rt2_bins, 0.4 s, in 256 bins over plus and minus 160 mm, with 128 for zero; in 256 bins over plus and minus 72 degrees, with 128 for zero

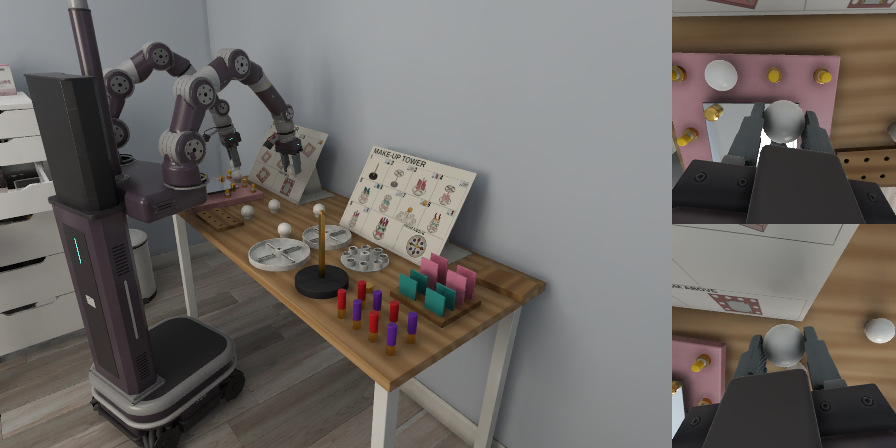R 526 -214 142, 20 -1 -98, -1 -100 1, 43. L 466 34 142, 17 -11 -98, -49 -87 1, 43. Base. Camera -706 -1239 600, 76 51 -40, 56 -83 1

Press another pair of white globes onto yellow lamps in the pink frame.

0 108 201 128 128 128 146 164 125 202 128 128 128 158 166 128 128 128
